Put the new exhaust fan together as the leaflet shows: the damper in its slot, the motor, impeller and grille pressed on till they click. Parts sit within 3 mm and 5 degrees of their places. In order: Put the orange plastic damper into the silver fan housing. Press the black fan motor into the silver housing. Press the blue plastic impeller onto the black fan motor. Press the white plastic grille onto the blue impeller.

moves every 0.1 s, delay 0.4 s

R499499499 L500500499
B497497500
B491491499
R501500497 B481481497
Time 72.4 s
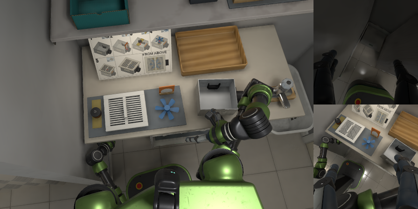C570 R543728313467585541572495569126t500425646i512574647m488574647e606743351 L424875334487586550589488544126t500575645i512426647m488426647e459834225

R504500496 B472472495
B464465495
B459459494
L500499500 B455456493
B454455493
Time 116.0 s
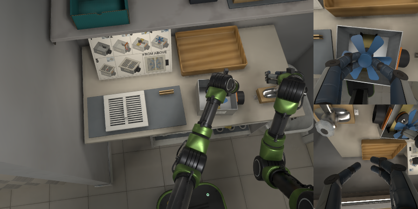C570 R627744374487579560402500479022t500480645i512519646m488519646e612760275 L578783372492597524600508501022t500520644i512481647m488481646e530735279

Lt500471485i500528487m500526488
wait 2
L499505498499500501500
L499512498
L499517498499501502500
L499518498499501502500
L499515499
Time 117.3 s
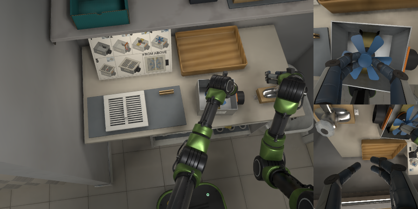C570 R627744374487579560402500479022t500480645i512519646m488519646e612760275 L578791372489597523599511500022t500520644i512481647m488482646e531734279

L499512499
L499513498t500472487
L499515498
L499516498t500471485i500527488m500525489
L498516498
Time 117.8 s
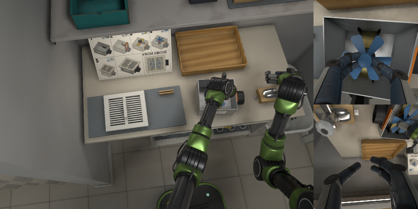C570 R627743373487579560402500479022t500480645i512519646m488519646e612760275 L578795372490597523599511500021t500519644i512480647m488481646e531734279

L498514498
L498509498
L498503498
L498499498
L498496498
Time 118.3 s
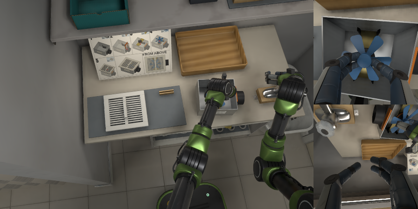C570 R627743373487579560402500479022t500480645i512519646m488519646e612760275 L578796372490597524599510500021t500518643i512479647m488480645e531733280

L498495498
hold
hold
hold
L499497498t500484494i500514495m500513496
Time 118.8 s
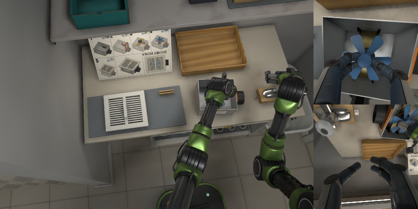C570 R628744374487579560402500479022t500480645i512519646m488519646e613760275 L578795372489597523599511500022t500519643i512480647m488481646e531734279

L499496498t500499500i500500501m500501500
L500485495t500501500i500499500m500499500
L498473492501499500500t500502500i500497500m500497500
L486467489505494501500t500502499i500497499m500496499
L471472485508489502500t500508500i500491500m500491500
L458482485512484503500t500510501i500490500m500490500
L451490485514482503500t500509502m500492501
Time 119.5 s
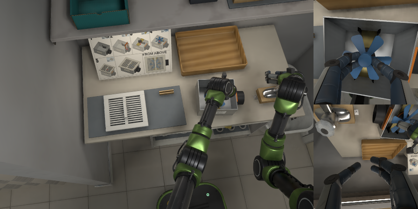C570 R627744374487579560402500479022t500480645i512519646m488519646e612760275 L578793371489597523599511500026t500522644i512478647m488479646e531735278

L448496486515482503500t500506501m500495500
L448498487515482503500
L448498488515482504500
L448498488515481504500t500501500m500499500
L447498488515481504500
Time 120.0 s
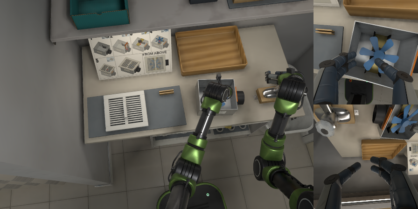C570 R627744374487579560402500479022t500480645i512519646m488519646e612760275 L564784367482592534597512519046t500532645i512468647m488469647e523750265

L445499487514482504500
L440499488512484503500
L437499488510487502500
L434499490505491501500
L432500491500496500500
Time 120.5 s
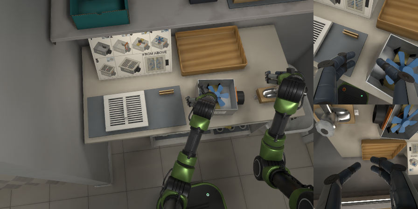C570 R627744374487579560402500479022t500480645i512519646m488519646e613760275 L543783363468583546588508546050t500534645i512467647m488467646e515759249

L431500493495502498500
L432501494490507496500
L434501496487511495500
L436501497484514495500
L437501498483515494500
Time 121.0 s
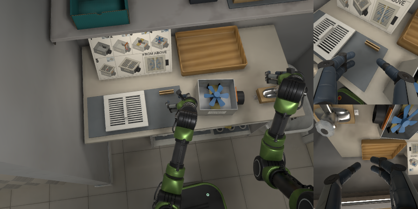C570 R627744374487579560402500479022t500480645i512519646m488519646e613760275 L516783359460578548581505559050t500534645i512467647m488467646e506763241

L437502498483515494500
L438506497483515494500
L439511496483515494500
L441518496483515494500
L445524495483514494500
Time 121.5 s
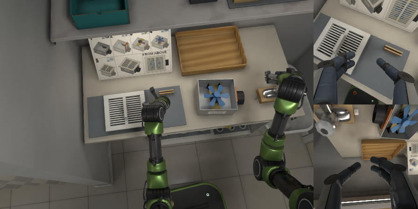C570 R627744374487579560402500479022t500480645i512519646m488519646e613760275 L489784359473589537590510543050t500534645i512467647m488467646e496760251

L454525495486512495500
L465522496489509496500
L479514497493506498500
hold
hold
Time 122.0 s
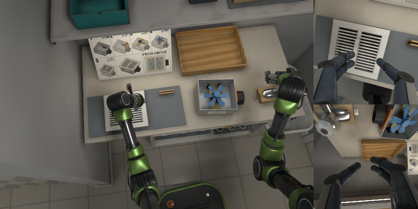C570 R627744374487579560402500479022t500480645i512519646m488519646e613760275 L465791358487597518597510520050t500534645i512467647m488467646e483750265

hold
hold
hold
hold
hold
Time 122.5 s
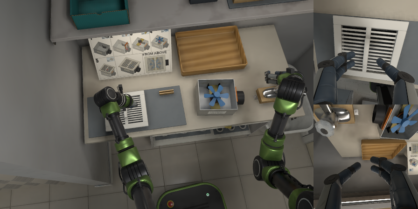C570 R627743374487579560402500479022t500480645i512519646m488519646e613760274 L458796357490599511599508513050t500534645i512467647m488467646e479746269

L501500499
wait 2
L500507500t500495500i500506499m500505500
L499515501
L498522502t500495500i500505500
L498525502t500495500i500504500m500505500
L498523501t500495500i500504500
L499520500t500495500i500505500m500504500
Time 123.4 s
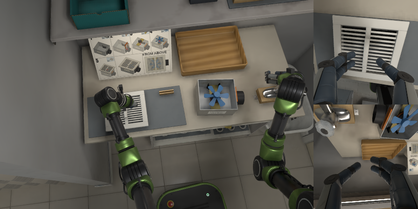C570 R627743374487579560402500479022t500480645i512519646m488519646e613760275 L458798357490599511599509513043t500531645i512471646m488470646e479746269

L500514500t500495500i500505500m500504500
L500509499t500495500i500505500m500504500
Lt500495500i500505500m500504500
Lt500496500i500505500m500504500
Lt500496500i500505500m500504500
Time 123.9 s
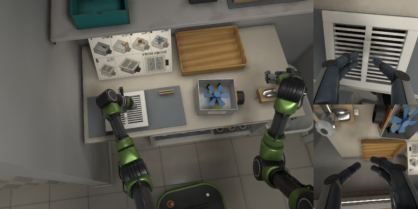C570 R627744374487579560402500479022t500480645i512519646m488519646e613760275 L457808358490599511599509513030t500524645i512477646m488476646e479745270

Lt500496500i500505500m500504500
Lt500496500i500499500m500504500
Lt500495500m500504500
Lm500499500
Lt500495500m500499500
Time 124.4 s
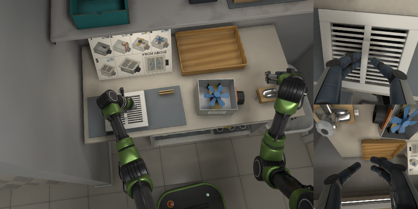C570 R627744373487579560402500479022t500480645i512519646m488519646e613760275 L458808358490599511599508513020t500519645i512483647m488482646e478745270

Lt500495500
hold
Lt500500499i500501500m500501500
L499500498t500489495i500510497m500511497
L500489498t500478488i500520492m500520492
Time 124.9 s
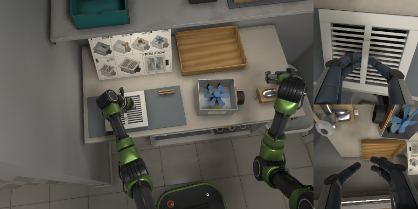C570 R627744374487579560402500479022t500480645i512519646m488519646e613760275 L458808358490599511599508513015t500513645i512481647m488482647e478745270

L502477499t500471482i500525488m500526488
L512466501
L525463502500501500500
L541463505t500473484i500525489
L551465508500502500500
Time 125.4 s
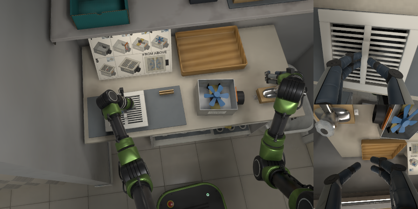C570 R627744374487579560402500479022t500480645i512519646m488519646e613760275 L457806358490599511599509513010t500510644i512484646m488484646e479746270

L557466509500502500500
L559468509500502500500
L560469508500502500500
L561471508500503500500
L562475509
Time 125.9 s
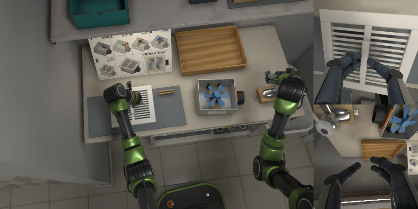C570 R627744374487579560402500479022t500480645i512519646m488519646e613760275 L473792361490599511599509511010t500510643i512483646m488484646e485747270

L564481509500503499500
L565488510
L566494510500503499500
L567498509
L567501509500503500500
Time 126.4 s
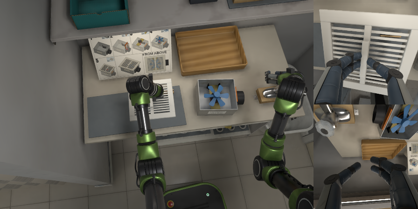C570 R627744374487579560402500479022t500480645i512519646m488519646e613760275 L499781364490599511599509508010t500510643i512483646m488484646e495746273

L567501509501503500500
L566501509501503500500i500525488m500526487
L565501509
L561500509501502499500
L551501507500502499500t500474485
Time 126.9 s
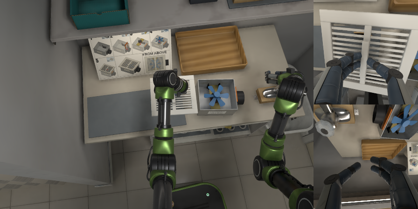C570 R627744374487579560402500479022t500480645i512519646m488519646e613760275 L526780368491599511600509504010t500510643i512483646m488484646e507743277

L538500505
L522499502
L510499500501501500500
hold
hold
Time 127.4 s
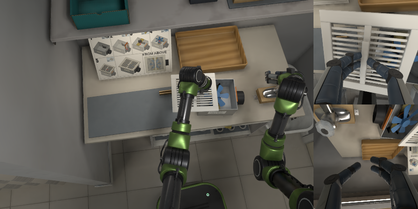C570 R627744374487579560402500479022t500480645i512519646m488519646e613760275 L550781372491599512600509501009t500510643i512483646m488484646e518737281

hold
hold
hold
hold
L499498498
L498498498
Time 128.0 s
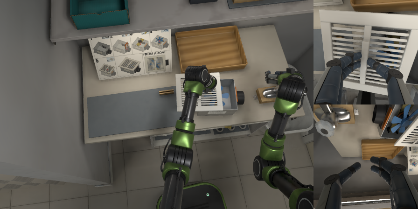C570 R627744374487579560402500479022t500480645i512519646m488519646e612760275 L553781372491599512600509500009t500510643i512483646m488484646e519736282

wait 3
L512499498
L526500499500500501500
L544501499
L553502499499500502500
L555502499499500502500t500475486
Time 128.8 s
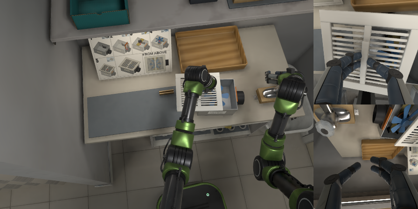C570 R627744374487579560402500479022t500480645i512519646m488519646e613760275 L553781372491599512600509500009t500510643i512483646m488484646e519736282

L548502499500500502500
L533505499
L519508498
L508510498
L503511498500500500500
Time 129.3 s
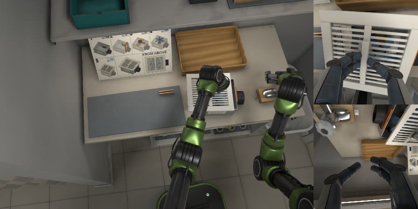C570 R628744374487579560402500479022t500480645i512519646m488519646e613760275 L571782372489599511599511500010t500510643i512484646m488484646e530728285

L501511499
L500512498
L499511498
L499513498
L499515498t500476487i500526488m500527486
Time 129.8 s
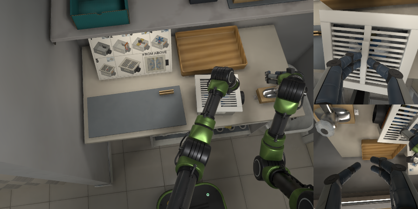C570 R627744374487579560402500479022t500480645i512519646m488519646e612760275 L578786372488599511599512500010t500510643i512484646m488484646e533725286

L499516498t500473484i500525489m500525489
L499516498
L498514498
L498509498
L498503498
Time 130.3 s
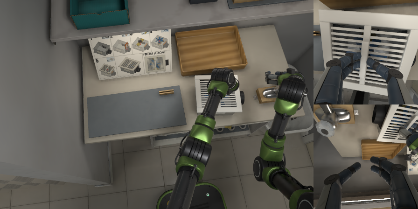C570 R627743373487579560402500479022t500480645i512519646m488519646e612760274 L578788372488599512599512501009t500509643i512483646m488483646e534723287

L498498498
L498495498
L499495498
L499495498
hold
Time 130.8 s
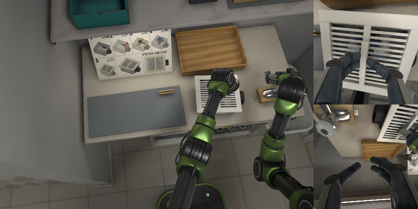C570 R627744374487579560402500479022t500480645i512519646m488519646e613760275 L578788372487599512599513501009t500509642i512482646m488483646e534724286

hold
hold
L500497498t500485492i500513495m500513495
L500496498t500499500i500501500m500501500
L501484496t500501500i500499500m500499500
